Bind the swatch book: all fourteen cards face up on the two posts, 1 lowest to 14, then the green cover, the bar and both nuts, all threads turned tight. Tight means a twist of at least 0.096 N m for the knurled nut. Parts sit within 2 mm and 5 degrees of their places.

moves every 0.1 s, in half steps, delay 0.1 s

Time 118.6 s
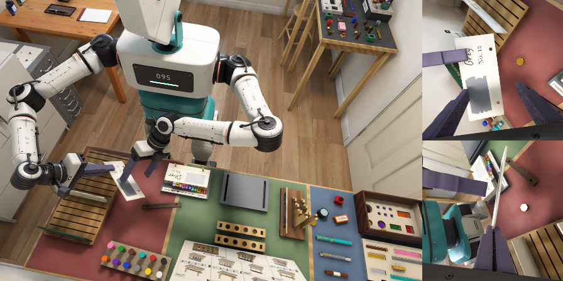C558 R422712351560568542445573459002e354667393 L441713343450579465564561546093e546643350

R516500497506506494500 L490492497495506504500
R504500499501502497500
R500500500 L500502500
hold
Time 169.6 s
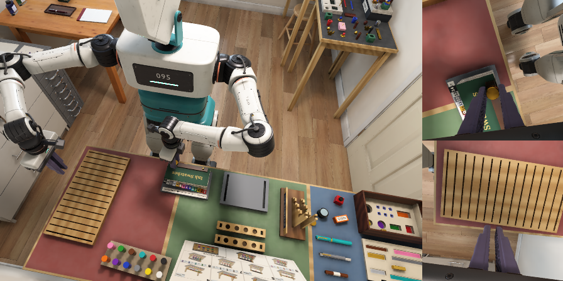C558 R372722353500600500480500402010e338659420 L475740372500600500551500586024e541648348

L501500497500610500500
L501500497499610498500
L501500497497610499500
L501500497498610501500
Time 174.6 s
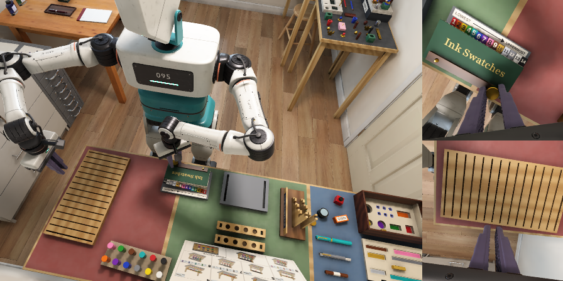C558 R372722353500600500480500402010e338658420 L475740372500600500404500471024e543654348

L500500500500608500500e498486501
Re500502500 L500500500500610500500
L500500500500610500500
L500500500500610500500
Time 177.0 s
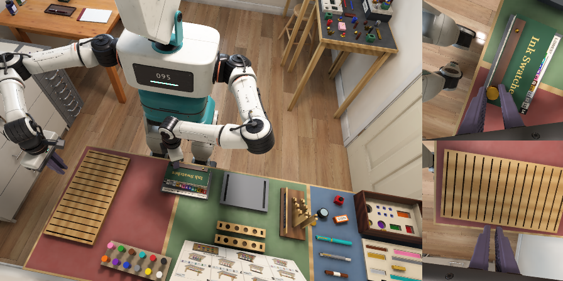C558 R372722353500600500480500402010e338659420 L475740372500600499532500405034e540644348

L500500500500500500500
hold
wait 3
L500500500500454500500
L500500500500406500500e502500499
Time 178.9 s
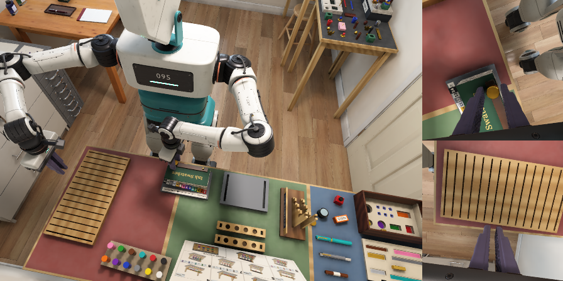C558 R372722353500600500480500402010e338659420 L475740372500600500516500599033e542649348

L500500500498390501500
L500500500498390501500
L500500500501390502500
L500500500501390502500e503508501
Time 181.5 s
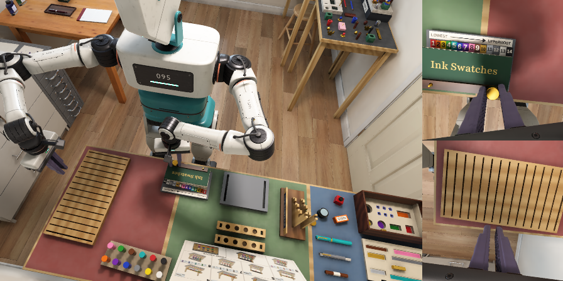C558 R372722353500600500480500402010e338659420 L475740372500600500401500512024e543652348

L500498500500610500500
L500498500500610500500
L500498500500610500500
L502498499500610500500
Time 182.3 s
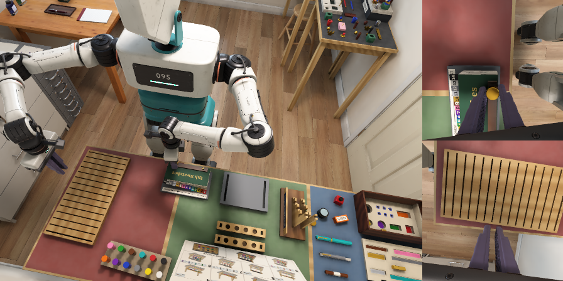C558 R372722353500600500480500402010e338659420 L474740372500600500522500598024e541649348

L501498497499610498500
L501498497499610498500e492486501
L501498497500610500500
L501498497500610500500
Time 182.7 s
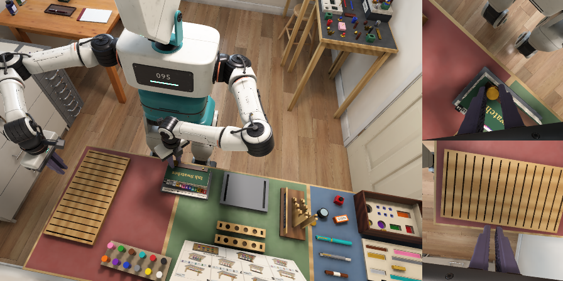C558 R372722353500600500480500402010e338659420 L475740372500600500587500549024e541647348

R500500500 L501498497499610498500
L501498496497610499500e492486501
L501498496498610501500
L499498496500610500500
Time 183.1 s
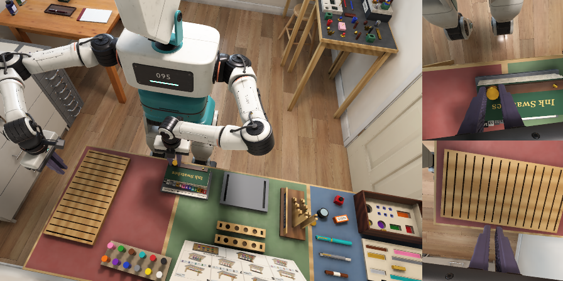C558 R372722353500600500480500402010e338658420 L475740372500600500595500468024e540645348

L499498496500610500500
L499498496498610501500
L499498496498602501510e494488502
L499498496498564501500
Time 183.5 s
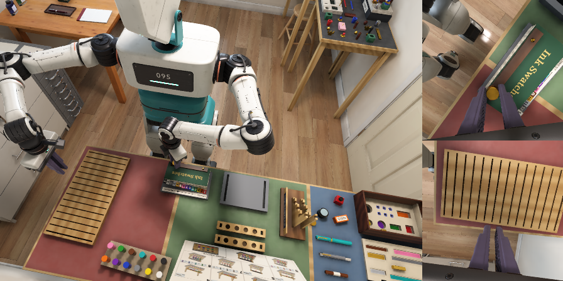C558 R372722353500600500480500402010e338658420 L475741372500600500542500409024e540644348

L497498499498522501500
hold
L500500500
hold
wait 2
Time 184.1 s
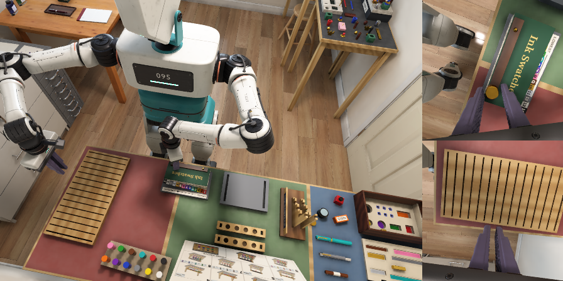C558 R372722353500600500480500402010e338658420 L475740372500600499533499405034e539643348

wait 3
L500502500500454500500
L500502500500408500500
L500500500500392500500
L502500499500390500500e506504500
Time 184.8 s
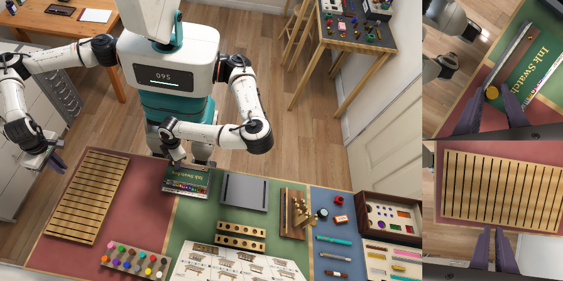C558 R372722353500600500480500402010e338659420 L475741372500600500563499422034e540644348

L502500499501390502500
L500500500501390502500
L500500500500390500500
L498500501500390500500e497502499
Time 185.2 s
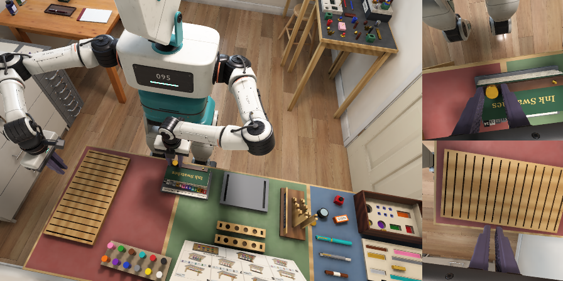C558 R372722353500600500480500402010e338659420 L475740372500600500600500494034e541646348

L498500501500390500500
L500500500500390500500
L502500499500390500500
L500500500500390500500e502504499
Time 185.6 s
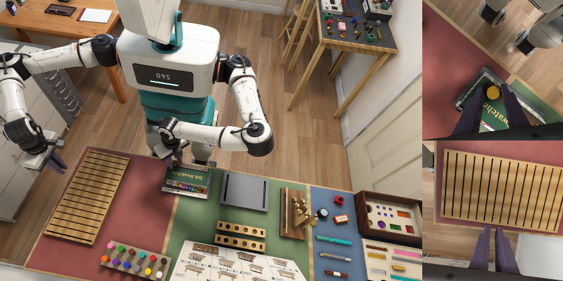C558 R372722353500600500480500402010e338659420 L475740372500600500571500570034e541648348

L500500500500390500500
L500500500500390500500
L500500500498390501500
L500500500498390501500
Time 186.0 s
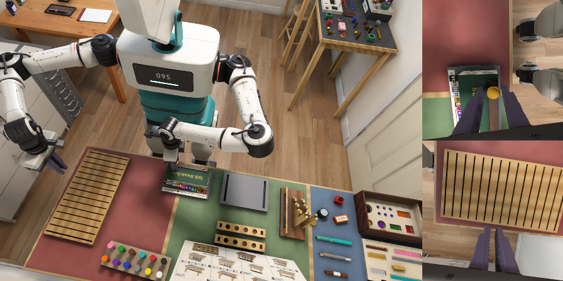C558 R372722353500600500480500402010e338658420 L475740372500600500495500600034e542649348

L501500502501390502500e503504501
L500500500500390500500
L500500500500390500500
L500500500500390500500
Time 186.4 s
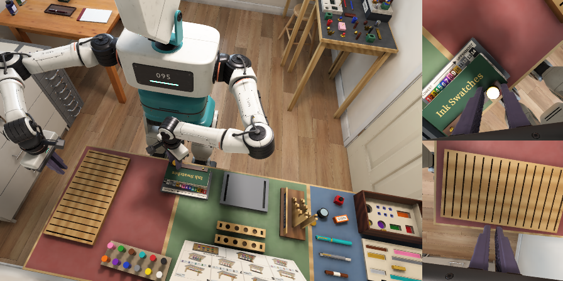C558 R372722353500600500480500402010e338658420 L475740372500600500416500555034e543652348

L500500500500392500500
L500500500500392500500e500504500
Re500504500 L500500500500390500500
L500500500498398501466
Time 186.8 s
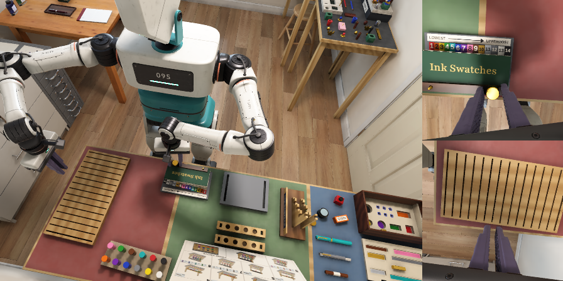C558 R372722353500600500480500402010e338658420 L475740372500600500403500475034e544654348

L500500500500436500500
hold
L500500500500496500500
hold
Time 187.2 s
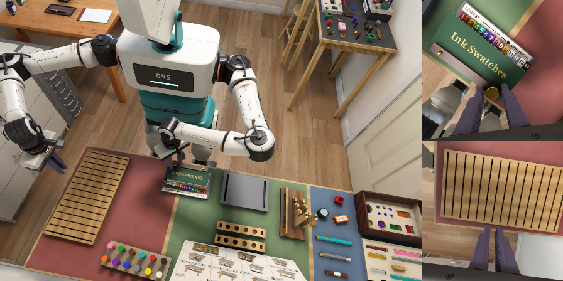C558 R372722353500600500480500402010e338659420 L475740372500600500420500440028e544656348

hold
hold
hold
L500500500500548500500
L500500500500596500500e494484500
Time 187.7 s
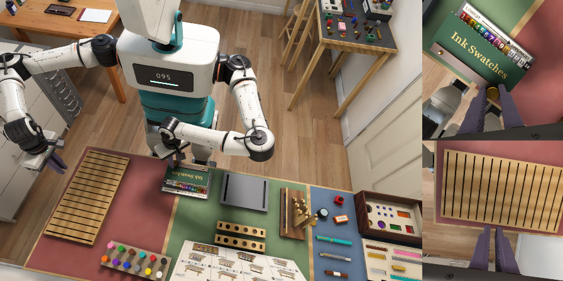C558 R372722353500600500480500402010e338659420 L475740372500600500418500443024e544655348

L500500500500612500500
L500500500500612500500
L500500500500612500500
L500500500500612500500
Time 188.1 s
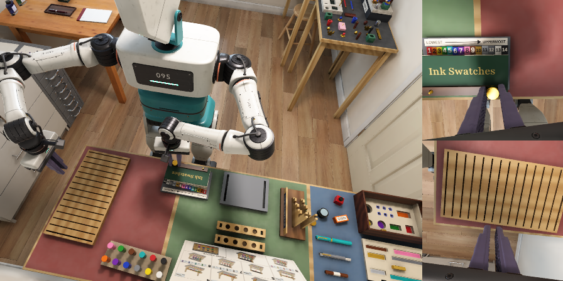C558 R372722353500600500480500402010e338658420 L475740372500600500403500524024e543653348

L500500500500612500500e492482501
L502500499499614498500
L502500499500614500500
L502500499500612500500
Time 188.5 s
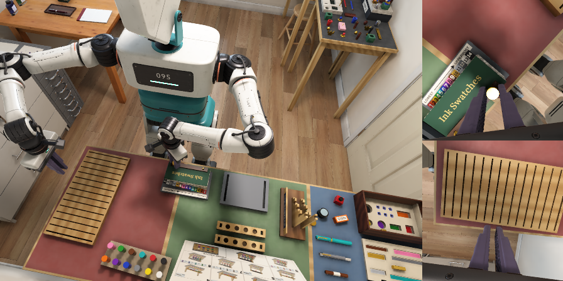C558 R372722353500600500480500402010e338659420 L474740372500600500455500589024e542650348

L502500499499612498500
L502500499499612498500
L502500499500612500500e498486501
L501500497500614500500
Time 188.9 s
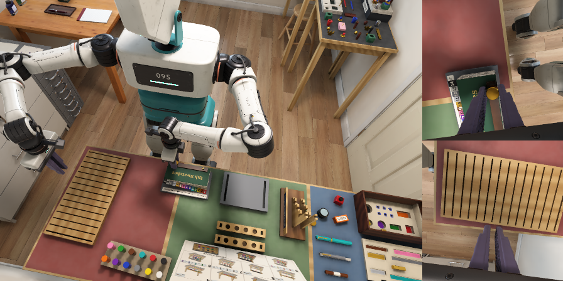C558 R372722353500600500480500402010e338659420 L474740372500600500537500593024e541648348

L501500497500614500500
L501500497497612499500
L501500497497612499500
L501500497500612500500e494486502
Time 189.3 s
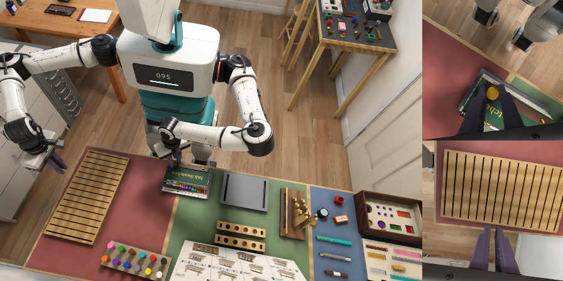C558 R372722353500600500480500402010e338659420 L475740372500600500591500542024e541647348

L501500497500612500500
L501500497500612500500
L501500497497614499500
L499500498498614501500
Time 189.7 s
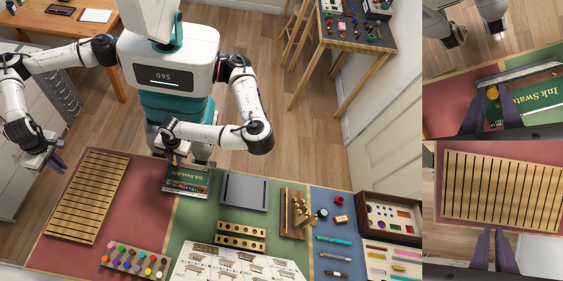C558 R372722353500600500480500402010e338659420 L475741372500600500586500449024e540645348

L499500498500612500500
L499500498499604498500e492488501
L499500498500566500500
L499500498500524500500
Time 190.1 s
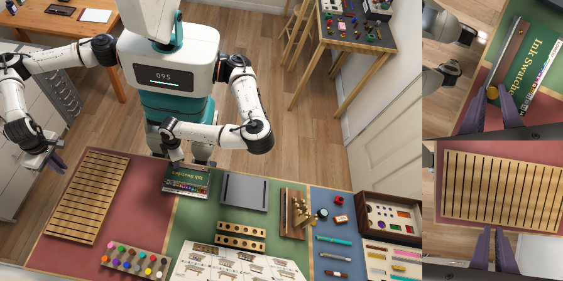C558 R372722353500600500480500402010e338659420 L475741372500600500525500403023e540643348

hold
hold
L501500497498500501514
hold
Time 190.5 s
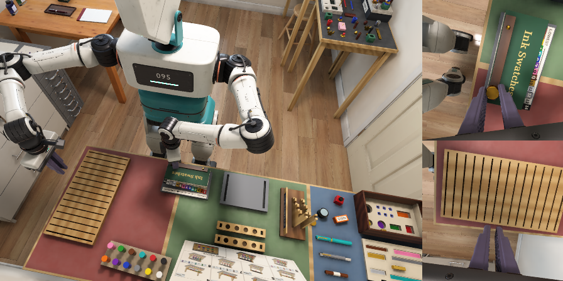C558 R372722353500600500480500402010e338659420 L475741372500600500521500402023e540643348

hold
hold
hold
hold
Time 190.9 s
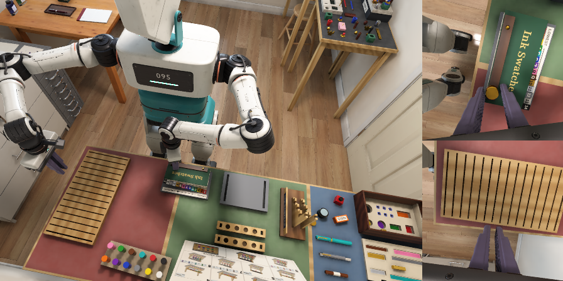C558 R372722353500600500480500402010e338659420 L475741372500600500521500402037e540643349

L501494502
L503470501500498500500
L509446495500494500500
L531452481500480500500
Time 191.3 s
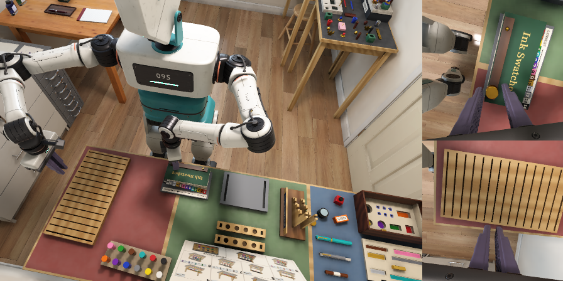C558 R372722353500600500480500402010e338659420 L475736372500600499522499402037e542640350

L559472467500466500500
L586482449502450499500
L606482438502438499500e621492549
L613480436500434500500e619496563
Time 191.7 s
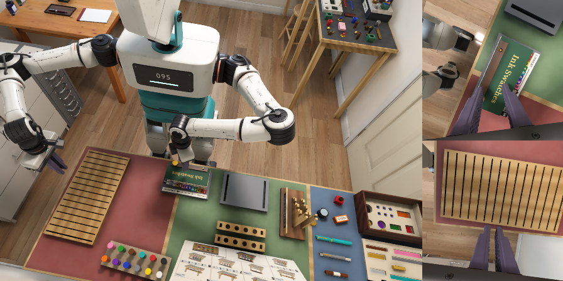C558 R372722353500600500480500402010e338659420 L490729363500600500550500414037e565637357

L613478436499434498500e613504569
L613480434499434498500e594508571
L612480432499434498500
L615480433499432498500
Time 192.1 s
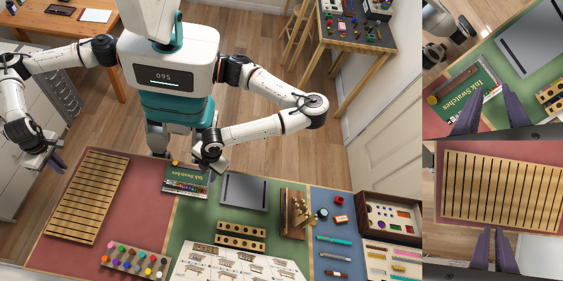C558 R372722353500600500480500402010e338659420 L515725349499600500586501449037e587639374

L615480435499432498500
L617478441499434498500
L617478445499434498500e534510550
L617478451499434498500
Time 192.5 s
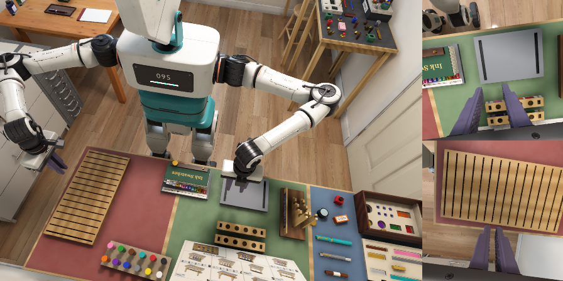C558 R372722353500600500480500402010e338659420 L541720336499600500600501498037e598644387

L619480459501434497500
L621480465501432497500
L621478469499432496500
L620478474499434496500
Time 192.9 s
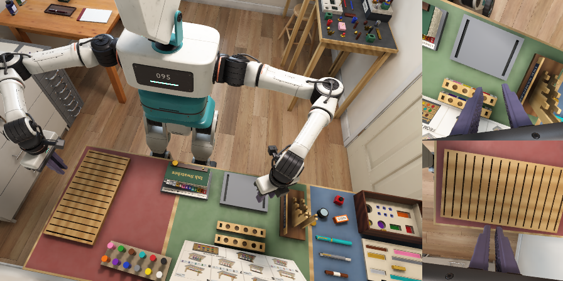C558 R372722353500600500480500402010e338659420 L567716328499600500588501547037e602648395

L620478474499434498500
L620480474499434498500
L622480473499434498500
L620478474499434498500e492484482
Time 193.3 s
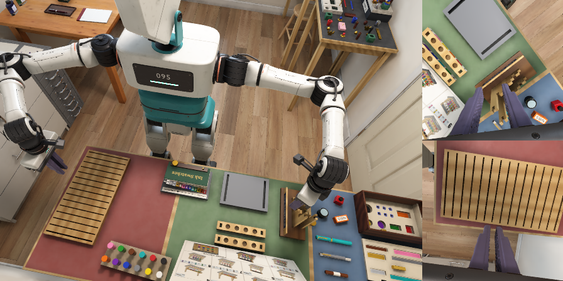C558 R372722353500600500480500402010e338659420 L593711322499600500554501584037e603649397

L614480476501436497500e485474474
L594486478499448496500e485482469
L568500483499464496500
L537532490499480496500
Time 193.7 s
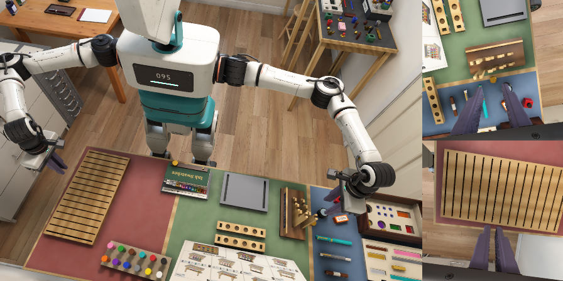C558 R372722353500600500480500402010e338659420 L616708318499600500513500599037e600645391

L513564494
L503592497
L501610497
L499612498
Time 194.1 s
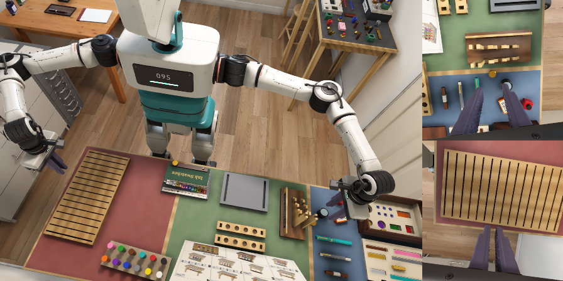C558 R372722353500600500480500402010e338659420 L619721317500600500508500600037e600648390

L499604498
L500578500
L500548500
L499520498
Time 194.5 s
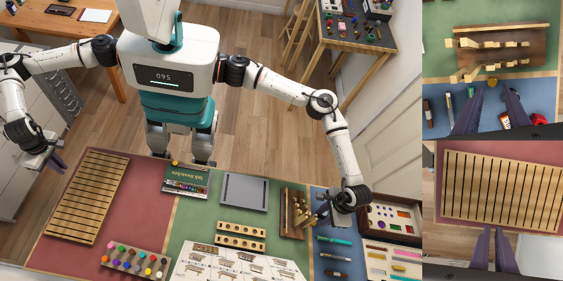C558 R372722353500600500480500402010e338659420 L619744317500600500508500600037e598655386

L499504498500500500500
hold
hold
L500512500
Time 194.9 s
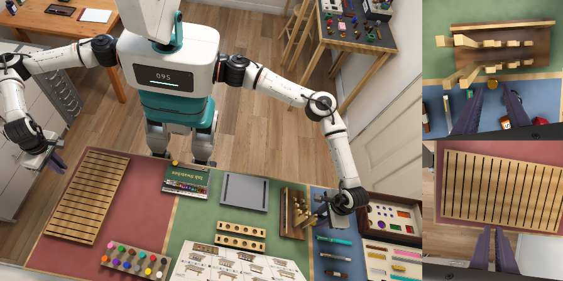C558 R372722353500600500480500402010e338659420 L619745317500600500508500600037e598655386

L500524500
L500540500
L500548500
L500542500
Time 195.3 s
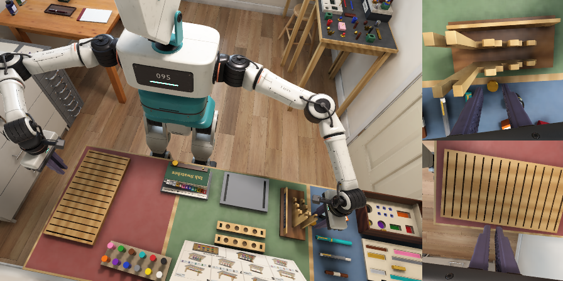C558 R372722353500600500480500402010e338659420 L619752317500600500508500600037e597658383

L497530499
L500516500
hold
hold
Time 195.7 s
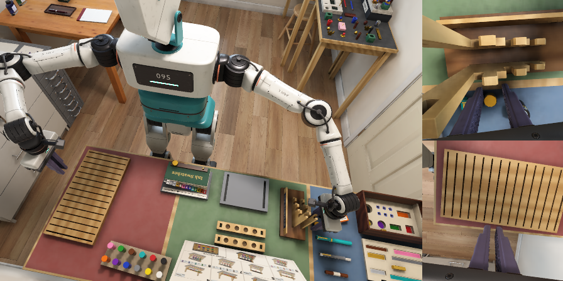C558 R372722353500600500480500402010e338659420 L619758317500600500508500600037e596660382

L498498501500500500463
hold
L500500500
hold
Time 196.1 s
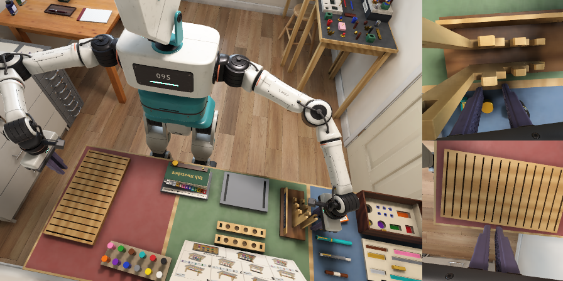C558 R372722353500600500480500402010e338659420 L619757317500600500508500600037e596660382

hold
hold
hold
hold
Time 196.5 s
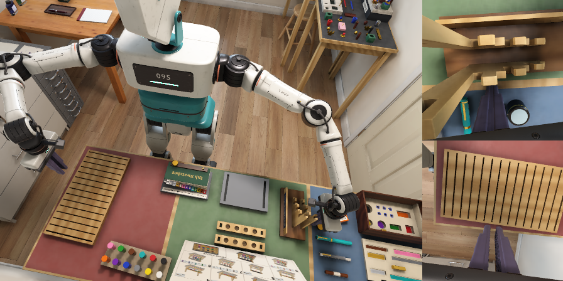C558 R372722353500600500480500402010e338659420 L619757317500600500508500600000e596660382

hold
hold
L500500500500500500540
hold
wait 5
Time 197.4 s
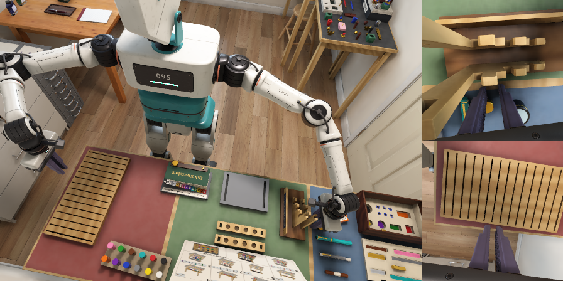C558 R372722353500600500480500402010e338659420 L619757317500600500508500600040e596660382

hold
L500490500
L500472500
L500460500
